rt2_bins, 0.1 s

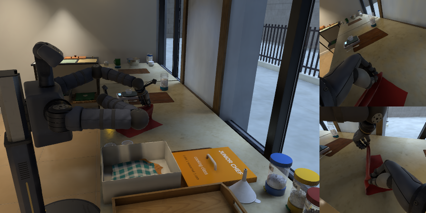R 435 62 126, 10 62 -78, 98 -19 -2, 0, tips 15 43 126, 23 53 126, 4 49 127, -13 47 122, -28 48 109. L 676 134 126, 31 -9 -95, -38 -92 -4, 0, tips 15 -33 123, 22 -46 124, 4 -44 124, -13 -47 122, -28 -48 110. Base. Camera -43 -1274 707, 46 81 -35, 87 -49 1

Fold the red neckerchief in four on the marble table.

0 129 124 124 126 129 127 255 128 128 128 128 128 128 128 128 128 128 128 128 128 128 128 129 124 123 128 128 128 255 128 128 128 128 128 128 128 128 128 128 128 128 128 128 128 128 128 128
